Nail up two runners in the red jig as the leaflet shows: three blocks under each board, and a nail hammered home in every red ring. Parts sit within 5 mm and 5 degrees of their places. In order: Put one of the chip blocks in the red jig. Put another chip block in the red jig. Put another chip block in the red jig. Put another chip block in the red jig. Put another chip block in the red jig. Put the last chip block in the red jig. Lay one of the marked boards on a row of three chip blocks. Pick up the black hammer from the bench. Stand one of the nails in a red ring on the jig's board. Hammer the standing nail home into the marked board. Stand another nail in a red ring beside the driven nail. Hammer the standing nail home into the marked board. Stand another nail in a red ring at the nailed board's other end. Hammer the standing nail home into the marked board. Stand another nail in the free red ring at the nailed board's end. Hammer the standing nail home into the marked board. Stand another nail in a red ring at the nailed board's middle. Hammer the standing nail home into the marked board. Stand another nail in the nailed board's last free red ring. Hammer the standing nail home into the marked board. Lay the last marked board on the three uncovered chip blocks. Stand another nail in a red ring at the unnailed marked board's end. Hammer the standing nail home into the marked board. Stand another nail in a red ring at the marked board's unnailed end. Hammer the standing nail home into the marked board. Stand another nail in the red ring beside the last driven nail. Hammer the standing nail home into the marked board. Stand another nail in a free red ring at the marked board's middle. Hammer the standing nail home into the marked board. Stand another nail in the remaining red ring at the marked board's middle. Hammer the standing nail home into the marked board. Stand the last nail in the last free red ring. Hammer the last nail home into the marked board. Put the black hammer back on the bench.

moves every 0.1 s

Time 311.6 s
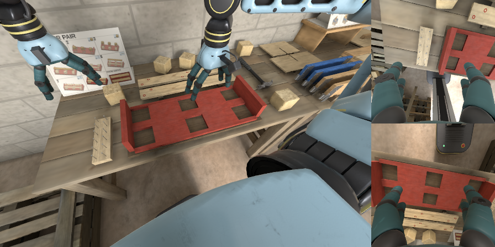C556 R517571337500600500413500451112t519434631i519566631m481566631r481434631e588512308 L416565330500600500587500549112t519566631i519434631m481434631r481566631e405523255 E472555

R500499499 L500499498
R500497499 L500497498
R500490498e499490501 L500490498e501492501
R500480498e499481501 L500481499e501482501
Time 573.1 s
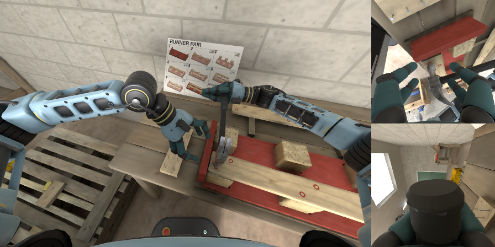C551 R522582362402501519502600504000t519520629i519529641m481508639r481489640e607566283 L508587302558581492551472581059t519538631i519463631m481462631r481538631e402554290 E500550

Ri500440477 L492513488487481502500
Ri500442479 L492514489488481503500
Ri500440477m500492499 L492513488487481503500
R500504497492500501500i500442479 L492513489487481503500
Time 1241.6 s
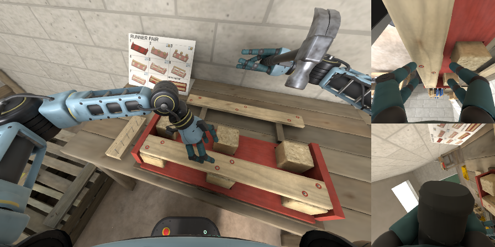C551 R551554369406497534484593466000t519524626i519535641m481513640r481489640e617550275 L518596304556582484528500596060t519538631i519461631m481462631r481538631e413555297 E500550

R474681485556505476500i500459494m500495499r500499500e481578511
R479647485547505480500i500455493m500499500e479564510
R495524494508502497500i500452491r500500499e497510502
R512400504469498512500i500453492m500499500r500503499e516455492
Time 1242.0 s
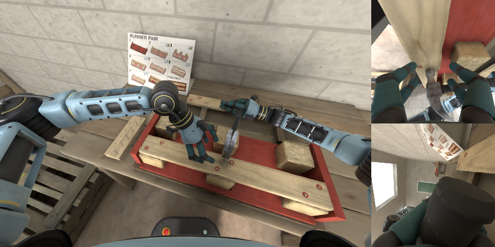C551 R544600365407497536501599511000t519525625i519537641m481510640r481483641e612569276 L518596303555582484528500596060t519538631i519461631m481462631r481538631e412554296 E500550

R523325511448496521500i500450490e519427492
R522332509448496521500i500447489m500498500r500502500e508435497
R506443500479498507500i500467497m500494499e502477499 Le500500500
R488573491521502490500i500465496m500493499e497528502
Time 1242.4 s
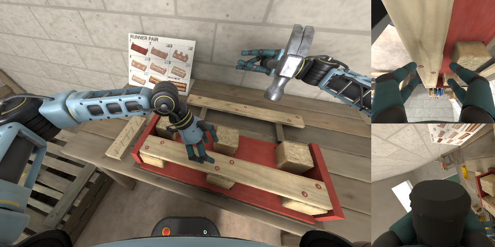C551 R551551369406496534483591463000t519524626i519535641m481516641r481489640e617549275 L518596304556582484528500596060t519538631i519461631m481462631r481538631e413555297 E500550

R477664486550505479500i500461495m500494499e487567509
R475678484557506476500i500458494e475579513
R489577490525504489500i500454492e489535506
R504447500482500505500i500452491e510475495
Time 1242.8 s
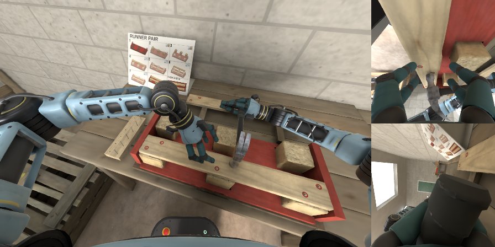C551 R544601365407496536501599513000t519526625i519538641m481512640r481483641e611570277 L518596303555582484528500596060t519538631i519461631m481462631r481538631e412554296 E500550

R518347508455497517500i500449491e521435490
R524312511444496523500i500446489m500501500r500504499e511425494
R513392504466498514500i500464496m500491499
R496523495505501497500i500465496m500493499
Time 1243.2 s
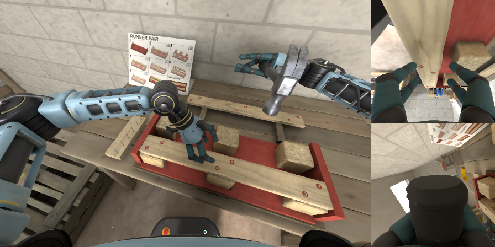C551 R551551369406496534483591463000t519525626i519536641m481516641r481490640e617549275 L518596304556582484528500596060t519538631i519461631m481462631r481538631e413554297 E500550

R480638488541504482500i500461495m500492499
R474687485558505475500i500457494m500496499r500499500e477581513
R482626486540505483500i500453492m500499500e482556508
R498496495498501500500i500454493m500499500e502497499
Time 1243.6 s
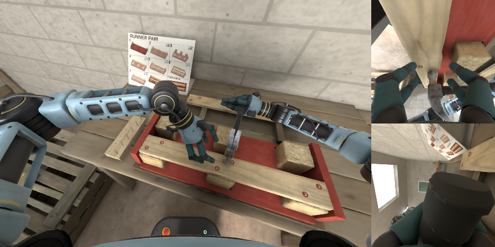C551 R544601365407496536502599514000t519526625i519537641m481512640r481488640e611570276 L518596304555582484528500596060t519538631i519461631m481462631r481538631e412554296 E500550

R511416503472499509500i500451491m500501500e516458493
R513432505475499506500i500448490m500501500r500504500
R508484503486499501500i500447489m500496499r500502500
R503510503i500445487
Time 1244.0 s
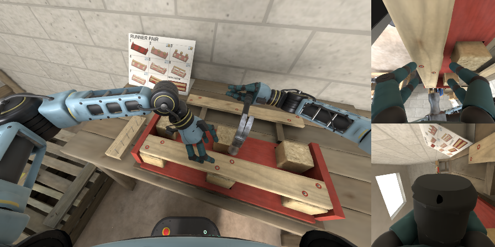C551 R548582367407499536495600491000t519525625i519536641m481517641r481489640e616560276 L518596304556582484528500596060t519538631i519461631m481462631r481538631e413554297 E500550

R500508502497500499500i500441485m500493499
R498498499i500440484m500491499r500499500
Ri500439482m500490499
R499496497495500501500i500440483r500500499
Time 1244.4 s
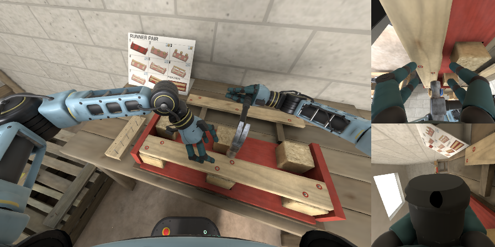C551 R548585367407500536497600491000t519524626i519534641m481519641r481489640e615560275 L518596303555582484528500596060t519538631i519461631m481462631r481538631e413554296 E500550

Ri500439481m500488498
Ri500440482m500484497
R497491498i500439481m500483496
R495475493496500503500i500440482m500485497
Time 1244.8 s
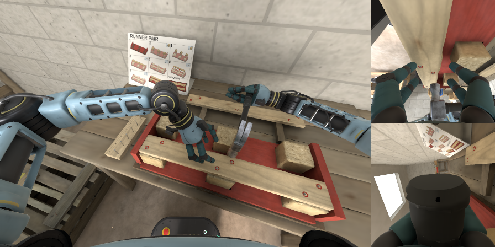C551 R548585367407500536496599491000t519524626i519534641m481514640r481490639e615560275 L518596304555582484528500596060t519538631i519461631m481462631r481538631e413554296 E500550

R498437494486499508500i500439481m500487497r500502500
R508381501465497516500i500440482m500487497e505458496 Le500501500
R512383505462496516500i500440481r500501500e501458501
R501480499490499503500m500486497r500499501e499490501
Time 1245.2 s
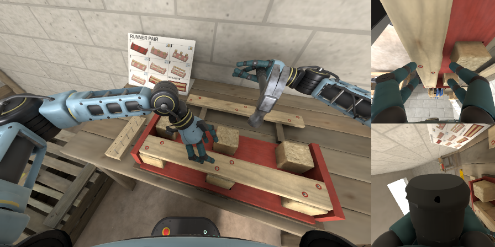C551 R550554367406496534484593467000t519524627i519533641m481509639r481491639e618550273 L518596304555582484528500596060t519538631i519461631m481462631r481538631e412555296 E500550

R485598491526503487500m500489497e495536504
R476675486551505477500m500491497e485569510
R477666485551505478500i500440481m500502500r500499500e476574513
R491553492516503493500m500504501e493524504
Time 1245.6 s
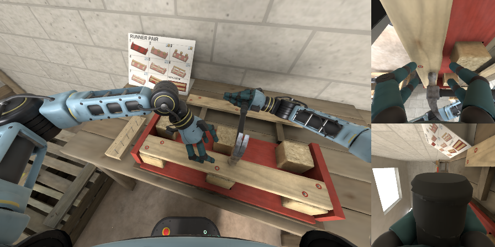C551 R544596364407497536501599511000t519523627i519533641m481502638r481488640e613567276 L518596304555582484528500596060t519538631i519461631m481462631r481538631e412555296 E500550

R508424502474499509500i500447486m500507502r500501500e513465492
R522335509451496519500i500445485m500507502r500507499e520429490
R525319510444495522500i500442483r500504499e509431496
R510419503476497510500i500470497m500493499r500501500e503469499
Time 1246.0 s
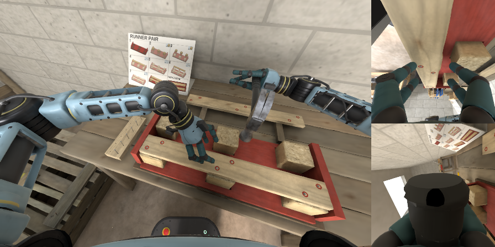C551 R549559367406496534486595471000t519523627i519533641m481517641r481488640e617552274 L518596304555582484528500596060t519538631i519461631m481462631r481538631e413555297 E500550

R492550494517502493500i500469496m500492498r500502499e498518501
R478654488549505480500i500466496m500493498e489559509
R474686484559506475500i500459495m500498499r500501500e476580512
R485602488533504486500i500457495r500501500e485547507
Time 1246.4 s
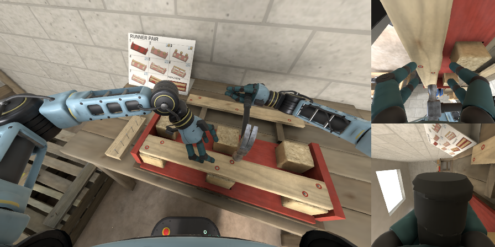C551 R545591365407496535499600508000t519526625i519538641m481511639r481489640e614564276 L518596304555582484528500596060t519538631i519461631m481462631r481538631e412555297 E500550

R501472497490500503500i500452492m500499500e506486496
R517363506459497515500i500449491r500505499
R525312512445495522500i500448491r500505499
R517370507460496516500i500457494
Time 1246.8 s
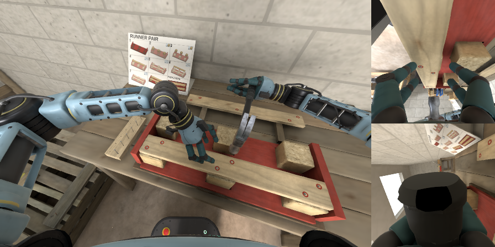C551 R547575366406496535492599489000t519525626i519536641m481519640r481488640e617554273 L518596303555582484528500596060t519538631i519461631m481462631r481538631e413555296 E500550

R499497497497500500500i500462495m500489499r500501500
R482618489535504485500i500459494m500491499e494543504
R475680485556506477500i500456493m500497500e481574512
R479646485547506480500i500452492m500501500e479563511
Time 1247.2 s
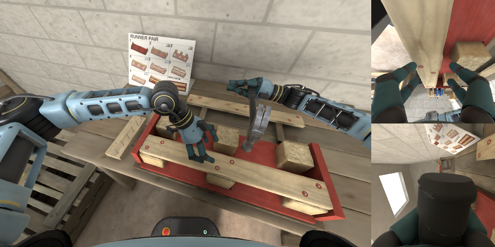C551 R546584365406496535496600501000t519526625i519537641m481512640r481490640e615562275 L518596304555582484528500596060t519538631i519461631m481462631r481538631e413555297 E500550

R495524494507502496500i500451491m500501500e498510500
R512402504468498511500i500447489m500501500e516455491
R523327511449495520500i500445488m500499500r500506499e519427491
R522333510449495521500i500441486r500503499
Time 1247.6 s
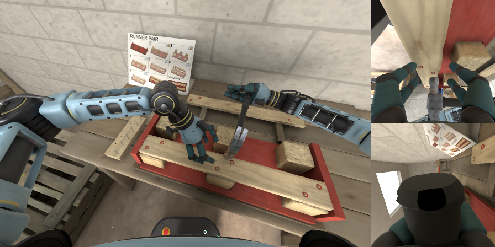C551 R546582365407497536495600496000t519524626i519535641m481521641r481488640e617557274 L518596303555582484528500596060t519538631i519461631m481462631r481538631e413555296 E500550

R506442501480498507500i500467497m500487498r500501500
R489572492521502490500i500464495m500489498
R477664486550505479500i500461495m500492498e487566508
R475679484557506477500i500456494m500498500e475577512
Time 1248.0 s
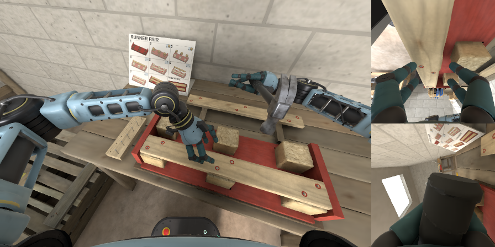C551 R548570366406497534490598483000t519526625i519538641m481510639r481489640e616560275 L518596304556582484528500596060t519538631i519461631m481462631r481538631e413555297 E500550

R488578490525504489500i500453492m500501500e490533505
R504447500483500505500i500450491r500498500e510475495
R519349507457497516500i500446490m500501500r500506499e522433487
R525311511446496523500i500443488m500498499r500506499
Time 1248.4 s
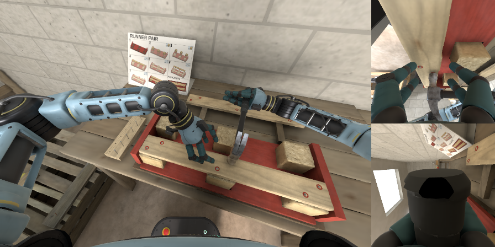C551 R546580365406497535495600493000t519525626i519536641m481520641r481487640e616559274 L518596303556582484528500596060t519538631i519461631m481462631r481538631e413555296 E500550

R513392505467497514500i500465496m500490499r500503499
R495523495506501497500m500491498
R480638489541504482500i500462495m500493499r500501500e492553505
R474686485558506476500i500456494m500498499e477579514
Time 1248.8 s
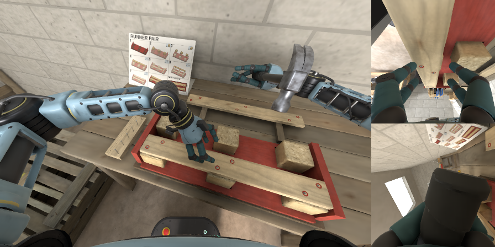C551 R548571366406497534491598484000t519527624i519539641m481509639r481489639e617556275 L518596304556582484528500596060t519538631i519461631m481462631r481538631e413555297 E500550

R482626486541505483500i500454494m500501500
R498497495499501500500i500450492
R514381504464497513500i500448491r500504499
R524318510448496522500i500446490r500507499e517427490 Le500501500
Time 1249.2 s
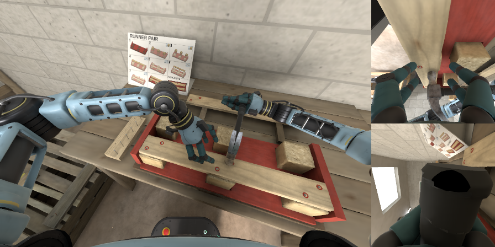C551 R545586364407497536496600499000t519526625i519538641m481514640r481487640e616562274 L518596303555582484528500596060t519538631i519461631m481462631r481538631e413555296 E500550

R520349508455496519500i500447489m500498500
R503469500489499503500i500464496m500490499r500501500
R485596491528503487500i500461495m500492499
R475674486554505478500i500457494m500493499e483571512
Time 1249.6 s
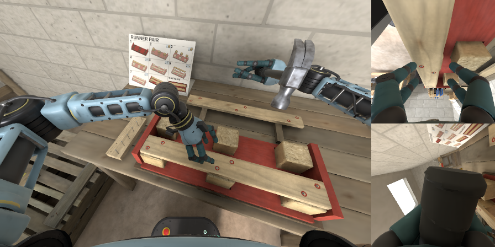C551 R548566367406497534489597477000t519526625i519538641m481511640r481490640e618555274 L518597304556582484528500596060t519538631i519461631m481462631r481538631e413556297 E500550

R477665484553506479500i500453493m500498500r500499500e476572512 Le500497501
R492550492516503493500i500452492e494521503
R507436501478499506500i500447490m500499500r500498500e513470491
R512419502475499507500i500444489m500501500r500506499e516461491
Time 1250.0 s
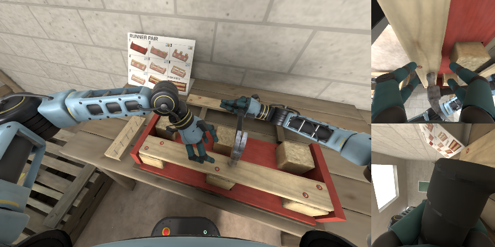C551 R544593364407497536499600504000t519527624i519539641m481510640r481485640e614565275 L518596303555582484528500596060t519538631i519461631m481462631r481538631e412554296 E500550

R509464501484500503500i500441486m500502500r500505499e506479497
R503504500i500450490m500496499
Ri500447489
Ri500444486m500494499
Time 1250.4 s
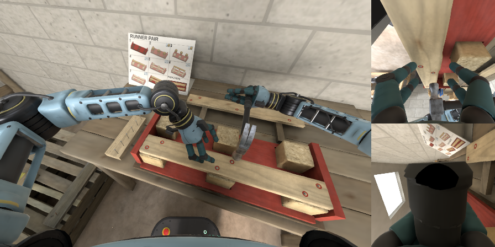C551 R547585365407499536496600493000t519525625i519536641m481519641r481489640e616560275 L518596304555582484528500596060t519538631i519461631m481462631r481538631e413554296 E500550

Ri500442485m500492499
Ri500439483m500490498
Rm500490498 Lt500495500i500505500m500504500r500495500
Ri500439482m500489498 L500498500502502500500
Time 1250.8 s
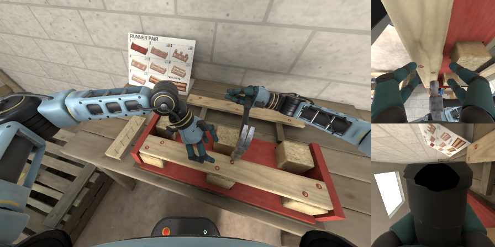C551 R547585365407499536496600494000t519525626i519535641m481515640r481490639e616560275 L518596304555582484528500596058t519537631i519462631m481463631r481537631e413554297 E500550

Rm500490498 L502495502504506499500t500499500i500502500m500502500r500498500
Ri500438481 L504491503508511498500t500494500i500510499m500511499r500490499
Rm500490498 L506488505510515497500t500499500i500501500m500501500r500499500
Rm500490498 L507486505512517496500t500494500i500508499m500508499r500492499
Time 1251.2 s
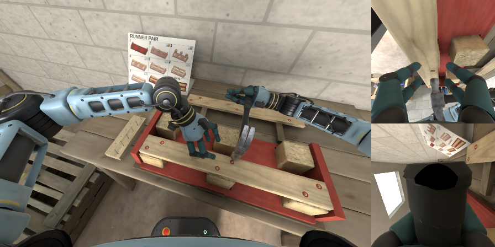C551 R547585365407499536496600494000t519524626i519534641m481512640r481490639e616560274 L520593305555582484539492592046t519531631i519469631m481470631r481530631e414553297 E500550

R499498499m500490498 L508485507513518496500t500502500i500498500m500497500r500503500
Rm500490497 L508486506513518496500
L508485507513519496500
Rm500491498 L508486506513519496500
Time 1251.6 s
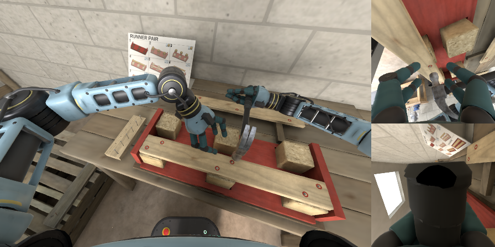C551 R547585365407499536496600494000t519524626i519534641m481508639r481490639e616560275 L523588308555582484557477579048t519533631i519468631m481468631r481532631e418552299 E500550

Rm500490497 L507485506513518496500
Rm500491498 L507485506513518496500
L507485506513518496500
L508485507513518496500
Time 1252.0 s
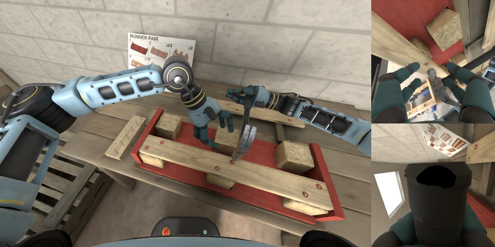C551 R547585365407499536496600494000t519524626i519534641m481507639r481490639e616560275 L526583310555582484572463559049t519533631i519468631m481467631r481533631e422551300 E500550

L508486507513518496500
Rm500493498 L508486506513519496500
Rm500493499 L508485506513519496500
L507485506513518496500
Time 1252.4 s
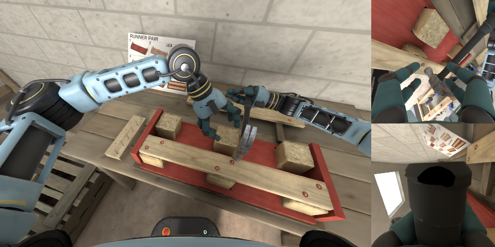C551 R547585365407499536496600494000t519524626i519534641m481507639r481490639e616560274 L528579313555582484580454538049t519533631i519468631m481467631r481533631e426550301 E500550

Rm500495499 L507485506513518495500
Rm500495499 L507485506513518495500
R498498498m500491498 L508486506513518496500
R494495498496498499500 L508485507514518496500
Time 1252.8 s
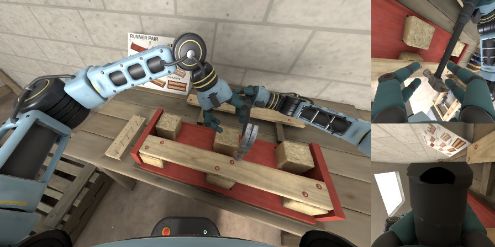C551 R547585365407499536496600494000t519524626i519534641m481512640r481490639e616560274 L532573316555582485583445508049t519533631i519468631m481467631r481533631e430548302 E500550

R488491498497496498500 L508487506513518496500
R478485497497492498500 L511495504511516496500
R470482496497490497500 L514504501509513497500
R476485496497492498500 L511507499
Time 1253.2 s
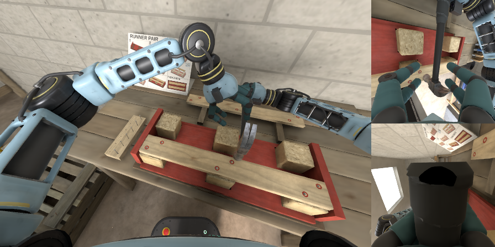C551 R541581364404500529499600496000t519524626i519534641m481512640r481490639e614559277 L536571318555582485580443483049t519533631i519468631m481467631r481533631e435548303 E500550

R486491497m500489497 L505504498503503499500
L501501498
R498497498494499499500m500491497
R499498498493500499500
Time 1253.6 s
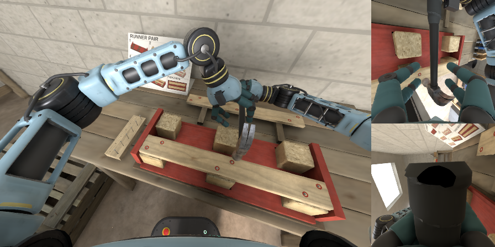C551 R538580363403501525500600496000t519524626i519534641m481508639r481490639e613558279 L538573318555582486579443480049t519533631i519468631m481467631r481533631e437548303 E500550

R499498499493500499500m500493498
Rm500495499
R499498499494500500500m500496499
hold
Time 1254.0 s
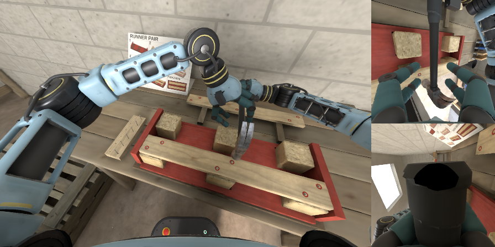C551 R538580364403502525500600494000t519524626i519534641m481509639r481490639e613558279 L538573318556582486579443480049t519533631i519468631m481467631r481533631e437548303 E500550

Rm500495499
R499499498495500499500m500496500
hold
R499498498m500493499 L498499499
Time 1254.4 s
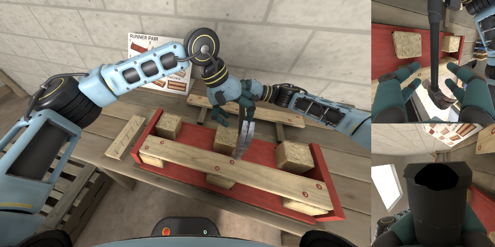C551 R538580364403502525500600493000t519524626i519534641m481513640r481490639e613558279 L538573318556582486579443480049t519533631i519468631m481467631r481533631e437548303 E500550

L497499498
Rm500489498
hold
hold
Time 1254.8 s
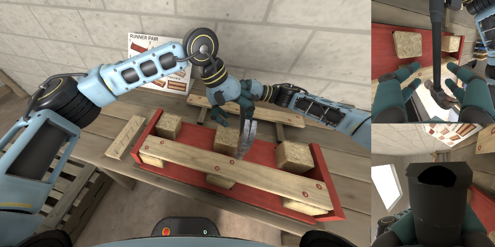C551 R538580364403502525500600493000t519524626i519534641m481513640r481490639e613558279 L537573318556582486579443480049t519533631i519468631m481467631r481533631e436548303 E500550

Rm500489497
Rm500488497
Rm500490497 L501501499t500495500i500505500m500505500r500495500
Rm500492498 L503503498499500500500
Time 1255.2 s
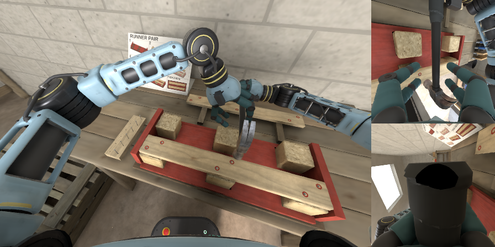C551 R538580364403502525500600493000t519524626i519534641m481509639r481490639e613558279 L537573318556582486579443480048t519532631i519468631m481468631r481532631e436548303 E500550

L509507497498499500500t500495500m500505500
Rm500494499 L514511496497498500500t500495500i500504500m500505500r500496500
Rm500493498 L515511496497498500500i500505499m500506499r500495499
Rm500493498 L509507497t500489497i500518495m500518495r500482495
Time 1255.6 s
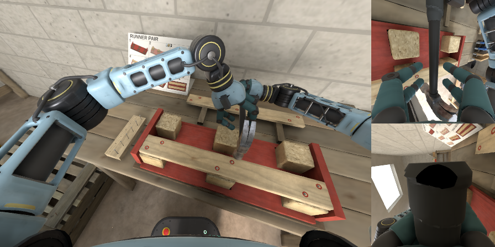C551 R538580364403502525500600493000t519524626i519534641m481510640r481490639e613558279 L542576317556582484580442483035t519525631i519474631m481474631r481526631e440550303 E500550

L503503498499499500500t500496499i500505499m500506499r500495499
Rm500492498 Lt500502501i500497502m500496502r500503502
Rm500492498 Lt500499502i500500503m500495502r500501503
Li500501502
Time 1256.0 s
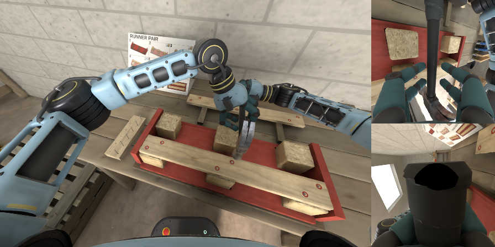C551 R538580364403502525500600493000t519524626i519534641m481508639r481490639e613558279 L543577317556581483580442484028t519522631i519478631m481478631r481522631e441550303 E500550

Lt500495500i500504500r500496500
Lt500495500i500506500r500495500
Lt500495500r500495500
Lt500495500i500500499r500495500
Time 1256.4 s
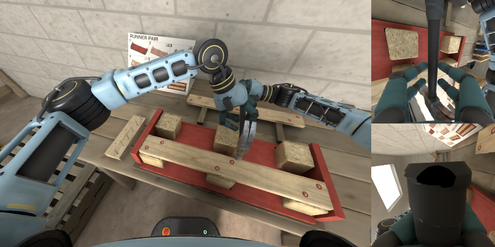C551 R538580364403502525500600493000t519524626i519534641m481508639r481490639e613558279 L543577317556581483580442484018t519517631i519482631m481478631r481517631e441550303 E500550

Lt499500500i500499499r500495500
Rm500493499 Lt500501500r500495500
Lr500497500
Rm500495499 Lt500489496i500515495m500514496r500486494
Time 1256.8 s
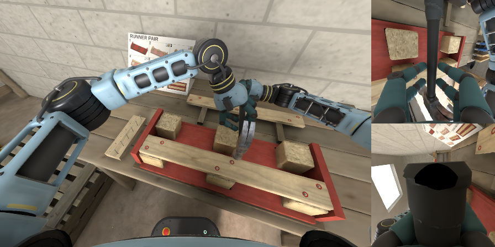C551 R538580364403502525500600493000t519524626i519534641m481511640r481490639e613558279 L543577317556581483580442484019t519516631i519481631m481478631r481514632e441550303 E500550

Rm500494499 Lt500479490i500529486m500528487r500473484
Rm500492498 Lt500474486i500538477m500536480r500464475
Lt500476487
Rm500490498
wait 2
